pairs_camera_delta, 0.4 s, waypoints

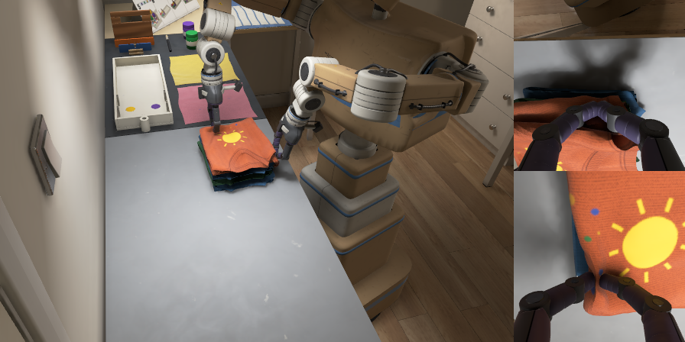R -125 -128 1280, 0 82 57, 28 55 -78, 1, tips 0 -11 144, 0 7 143. L 57 -47 1224, -30 59 75, 22 80 -55, 0, tips 0 4 144, 0 -6 146. Base. Camera 1584, 4 -76 -65

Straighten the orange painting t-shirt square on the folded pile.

R: position x=+0 y=+2 z=+3 rotation rx=+0.4 ry=+0.3 rz=+0.6 grip=-1 thumb thumb_x=+0 thumb_y=+22 thumb_z=-12 index index_x=+0 index_y=-28 index_z=-17 | L: position x=+0 y=+0 z=+0 thumb thumb_x=+0 thumb_y=-27 thumb_z=-18 index index_x=+0 index_y=+40 index_z=-30
